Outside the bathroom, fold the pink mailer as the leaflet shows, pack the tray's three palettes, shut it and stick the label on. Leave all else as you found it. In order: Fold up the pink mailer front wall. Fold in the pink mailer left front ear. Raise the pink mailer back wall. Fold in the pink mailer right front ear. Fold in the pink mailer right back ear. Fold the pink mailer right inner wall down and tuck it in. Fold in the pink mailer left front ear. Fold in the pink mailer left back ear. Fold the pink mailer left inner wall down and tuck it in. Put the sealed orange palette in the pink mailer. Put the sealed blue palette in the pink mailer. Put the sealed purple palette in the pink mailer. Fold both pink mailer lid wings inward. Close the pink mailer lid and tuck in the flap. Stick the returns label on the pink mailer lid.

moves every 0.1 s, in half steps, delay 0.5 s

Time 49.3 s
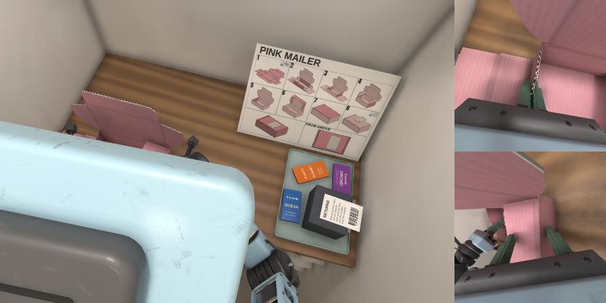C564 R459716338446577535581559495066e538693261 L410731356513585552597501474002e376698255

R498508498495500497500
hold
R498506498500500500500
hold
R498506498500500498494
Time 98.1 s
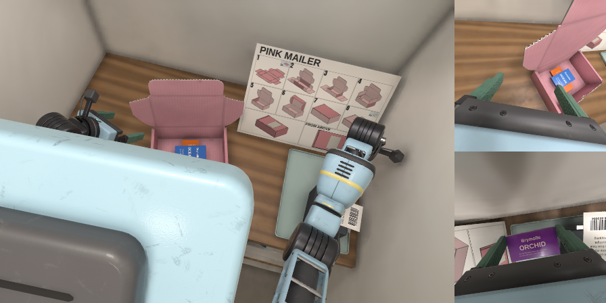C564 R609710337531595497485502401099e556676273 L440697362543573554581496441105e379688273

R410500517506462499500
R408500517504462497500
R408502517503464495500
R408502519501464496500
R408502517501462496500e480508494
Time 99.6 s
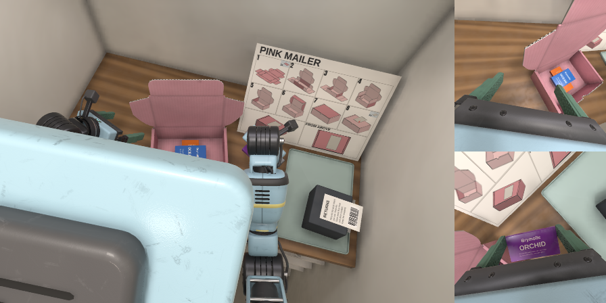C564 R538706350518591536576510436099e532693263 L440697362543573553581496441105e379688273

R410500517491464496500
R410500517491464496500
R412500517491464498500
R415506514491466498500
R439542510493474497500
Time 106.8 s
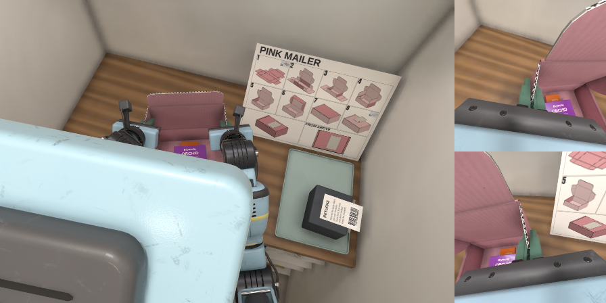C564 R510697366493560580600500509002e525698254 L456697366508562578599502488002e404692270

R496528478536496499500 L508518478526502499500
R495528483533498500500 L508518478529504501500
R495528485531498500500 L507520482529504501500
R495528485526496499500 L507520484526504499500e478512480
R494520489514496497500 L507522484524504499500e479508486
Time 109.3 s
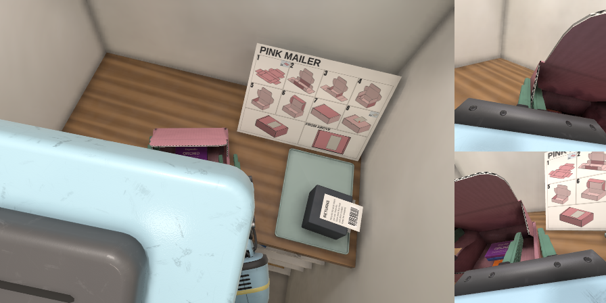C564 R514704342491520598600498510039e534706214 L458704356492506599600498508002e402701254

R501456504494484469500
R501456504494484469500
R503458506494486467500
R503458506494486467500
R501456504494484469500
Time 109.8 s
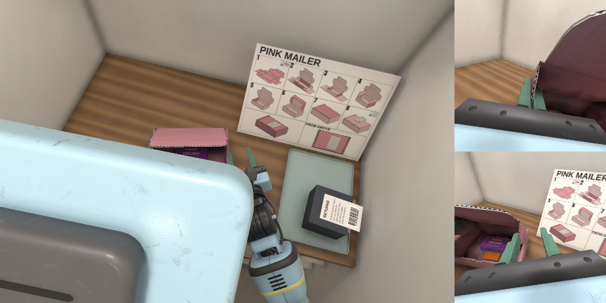C564 R520689340485529594593471524042e559698221 L458704356492506599600498508002e402701254

R496458503494484469500
R485464507494484469500
R473470509494484467500
R467474510494484467500
R463474511494484469500
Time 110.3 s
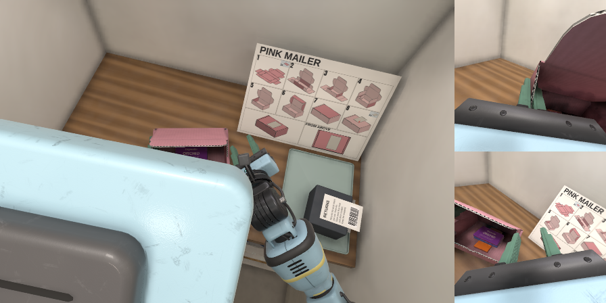C564 R520677341482539590575447538042e573687234 L458704356492506599600498508002e402701254

R463474511494486469500
R461476511494486469500
R454486513494484469500
R439496513492484469500
R423512514494484469500
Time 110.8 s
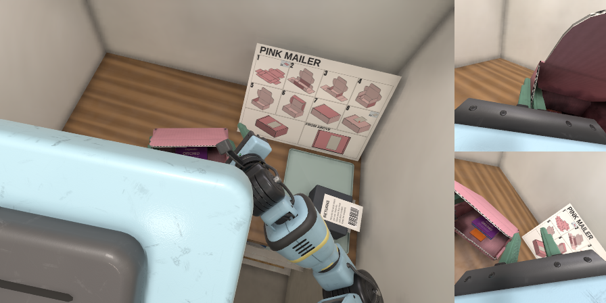C564 R513668343483550585547428552042e576676254 L458704356492506599600498508002e402701254

R410524517494484469500
R403530516494486469500
R407530513494486471500
R434532494496492480500
R467532476
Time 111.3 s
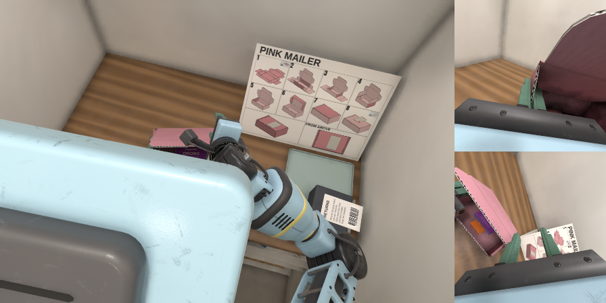C564 R501665345487559580520422560042e569672268 L458704356492506599600498508002e402701254

R488536468496500501500
R499540474492498501500
R501544484490498500500
R501552494489500498500
R501558506489500498500
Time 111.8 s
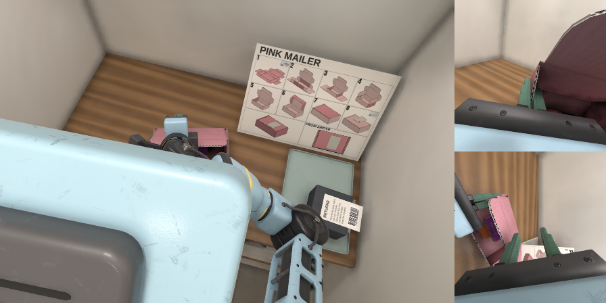C564 R479673347494564576494423564042e550670282 L458704356492506599600498508002e402701254

R501560518490500500500
R499552529490500500500
R499552537489502498500
R502532522
R500498500502500502500 L500500500498502498500
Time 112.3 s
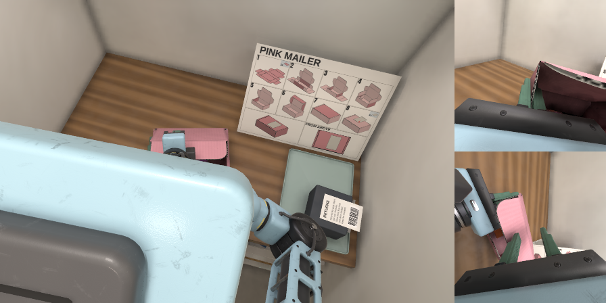C564 R479683341494569572494428569041e550674278 L458704356492505600600498508002e402701254

L500500500
hold
hold
hold
L500502500498500498514
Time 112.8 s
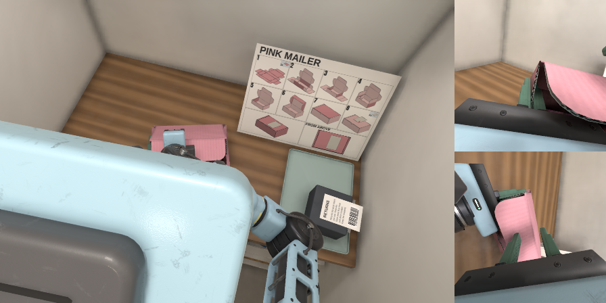C564 R478687343493575566492434575041e548675279 L457705357491500600600500509002e402700255

L500502500498500498507
hold
hold
L501500494
L503500471
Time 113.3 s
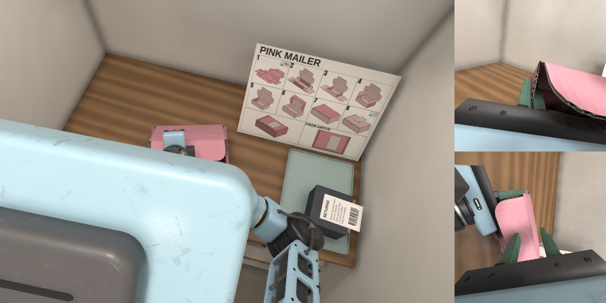C564 R478686343493574567493432573041e548675279 L457705358492501600600500508005e402700255

R500506502 L506500456
L504500469
L502500489
hold
L500502500
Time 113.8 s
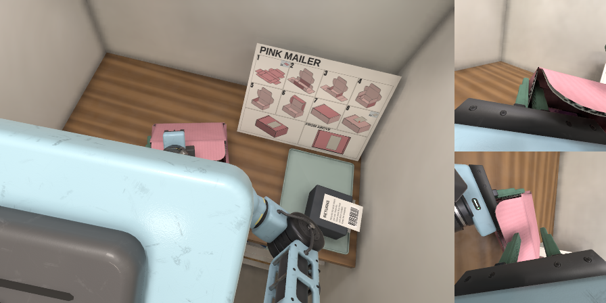C564 R478687343493574567493432573041e548675278 L457705357491501600600500509008e402700255

L500502500500498500491
hold
hold
hold
hold
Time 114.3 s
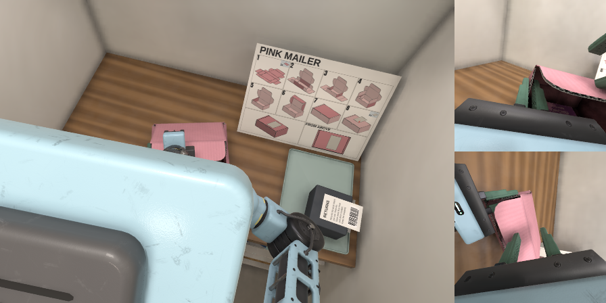C564 R478687343493574567493433573042e548675278 L458705351492502600600499508009e401702251

hold
R504480511510504500500 L499492504487500498500
R506462521516508501500 L498484511475500499500
R504466520514506499500 L498482513471500497500
R502482512 L498486513475500499500
R501494504502500500500 L498492509484500499500
R500500500 L499496506494500499515
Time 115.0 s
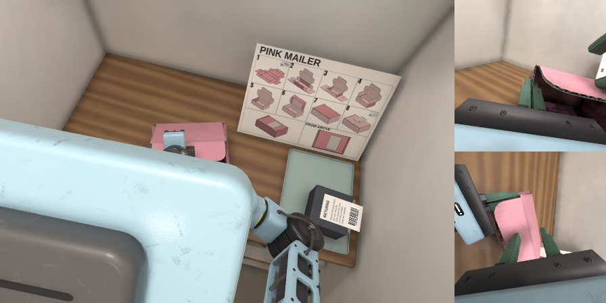C564 R478687343493573568493432573041e548675278 L458705351491502600600500509002e401702251

R500504498500500500500 L498500502498500498508
hold
hold
L500502502502498500500
L500516510514498499500
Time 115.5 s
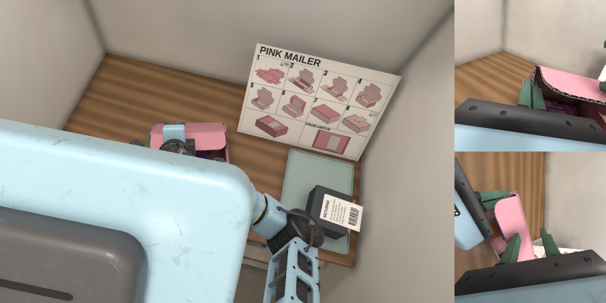C564 R479680347495567574496426567041e548673280 L458701354491522597600500509002e404701252

L501530516524496499500
L500526512518498499500
L503508506508500499500
hold
hold
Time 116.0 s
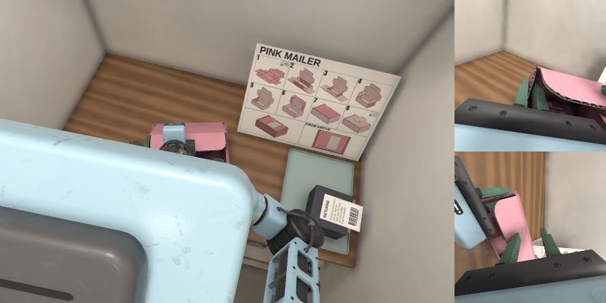C564 R479680347495567574496426567041e548673280 L458701354491521597600499509010e404701252

L500502500500500500490
hold
hold
hold
hold
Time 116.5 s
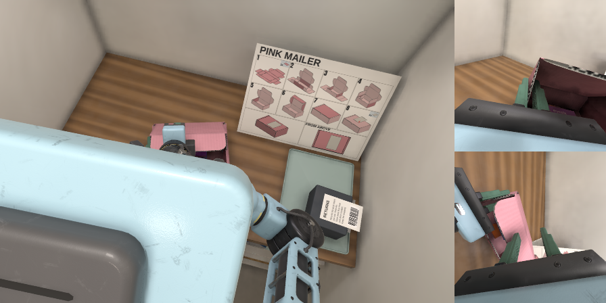C564 R479681347495567574496426567041e548673280 L458705356490510599599498511010e404701253

hold
R500498502 L500500500500500498514
R500494502 L500500498500500498507
L500502492506500501500
L501504486513500502500
L502504487510500500500
hold
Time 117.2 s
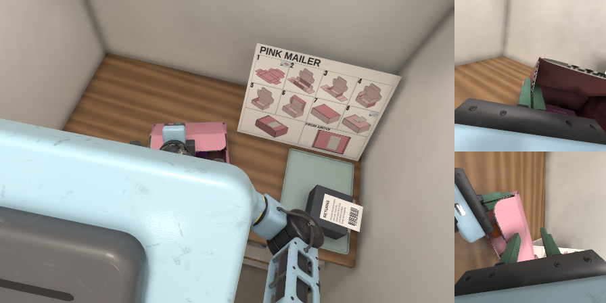C564 R479681347495567574496426567041e548673280 L458705356490510599599498511002e404701253

hold
hold
L500500500500500500492
hold
hold
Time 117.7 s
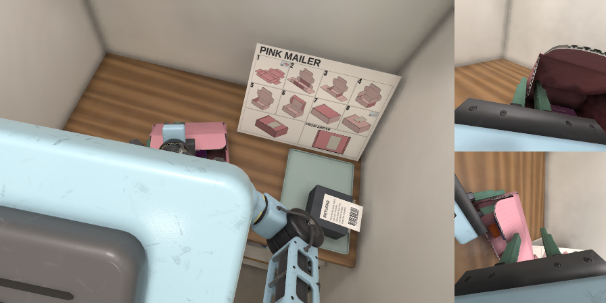C564 R479680347495567574496426567041e548673280 L458706354490504599599498510014e404702251

hold
hold
hold
hold
hold
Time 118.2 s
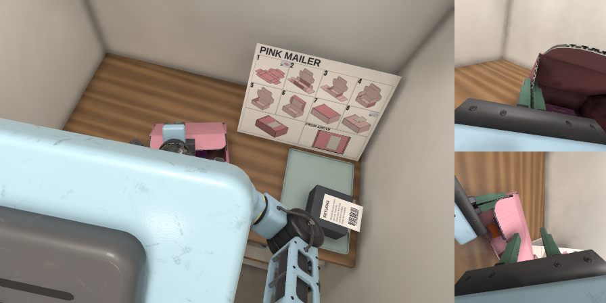C564 R479680347495567574496426567041e548673280 L458705354490504599599498510002e404702251

R498502500 L498498500
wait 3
R500518488496500501500
R501536482494500499500
R500548490492500500500
R501552506490500500500
R499550516487500498500
R500538520489500498500
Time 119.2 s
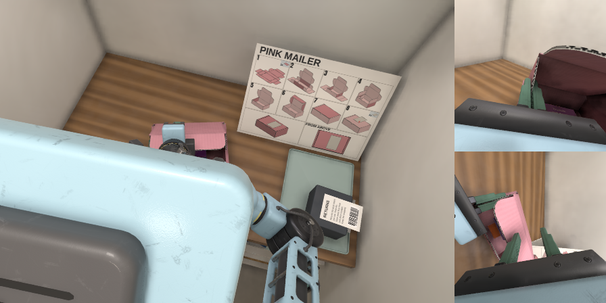C564 R478680347495567574496426567041e548673280 L458705354490504599599498511002e403702251

R501512504
R503488485496500501500 L500498502498500500524
R502476479
R503474481 L499500496498500500500
R500484490 L498500476488502502500
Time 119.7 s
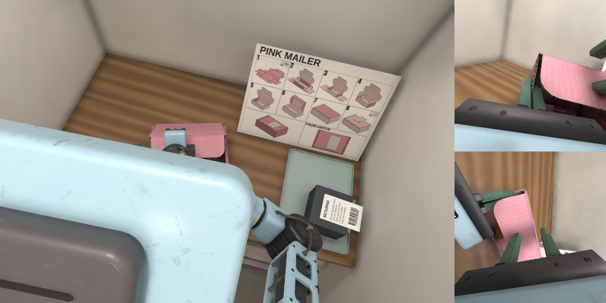C564 R478691348495572569496431572041e547676278 L458706354490503599599498510002e403702251

L495498454478504502500e482510467
L494498438476504501500
L489496439475502499500
L470496459471506497500
L451490489468512494474
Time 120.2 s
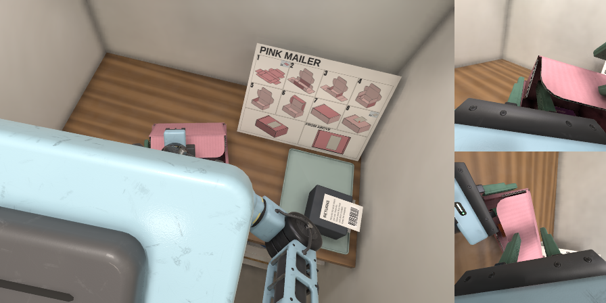C564 R479687344495574567496432574041e547675279 L458705354490505599600498510026e403702250

L456492516468516490500
L472498536467518488500e462488548
L484500546467516488500e471482562
L488502547467516488500
L488500547467516488500
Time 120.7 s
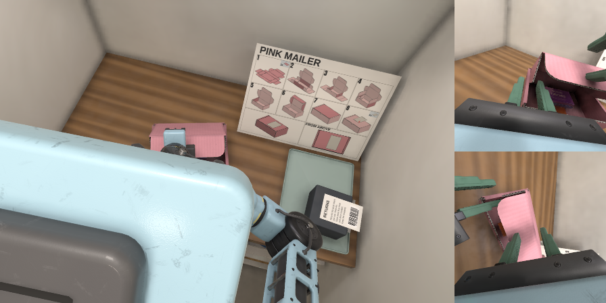C564 R479686344495574567496432574041e547675279 L453704340496529595600499505026e395704241

R502502500 L488502547467516488500
R502508498502500500500 L493504550467516486500
R501516494 L498508553466516484500
R500520492502500500500 L505512558468514482500
R501518494 L511516561468512482500
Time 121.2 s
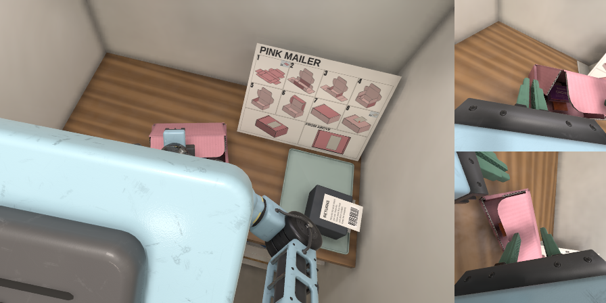C564 R478686344495574567496433574042e547675279 L447703349512553584599489493000e389701253

R501512496 L514520563468512482500
L516520562470512481500
L521522555472510481500
L527524548474508482500
L539530533477506484500
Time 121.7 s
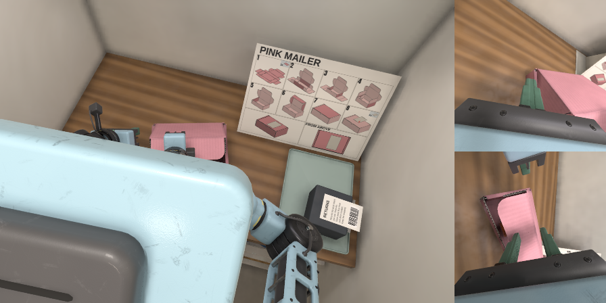C564 R479689343495573568496431573041e548676277 L446705365533574559594470485000e389690273

L555538520481504487500
L563546511484504489500
L545532504
L516514501498500498500
L500504500
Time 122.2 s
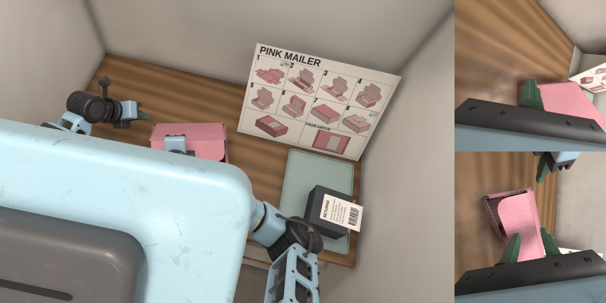C564 R479690342495573568496431573041e548677277 L450710379549579536587452487000e397678287

hold
R500502500
R500508500502500500500 L502506491500502500500
R500518502502502500500 L505512483500504500500
R501532504502502500500 L503512485
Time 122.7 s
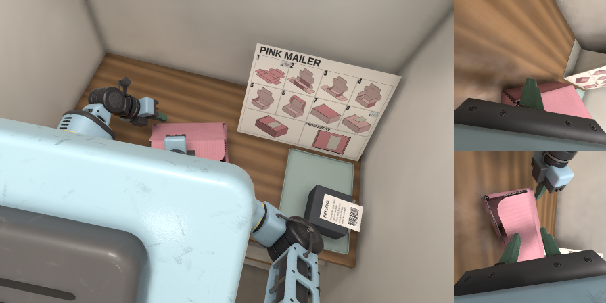C564 R479690342495573568496431573041e548677277 L462718382557578526582443491000e408668294

R499544504504500501500 L501504494
R500544508
R499534514502500500500
R499528514
R499530506
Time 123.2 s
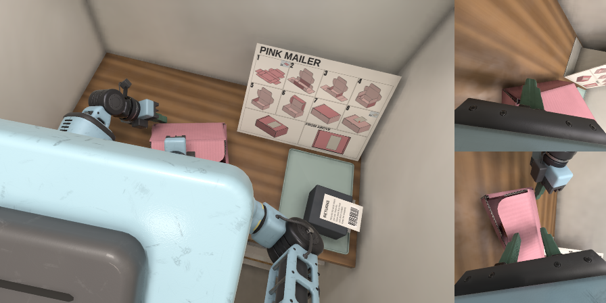C564 R479692342496572569496431572041e548677276 L462719380557578525582443490000e408670293

R500532500504500499500
R500532498508500500500
R501528496510500500500
R499524496510500500500
R500516498506500501500
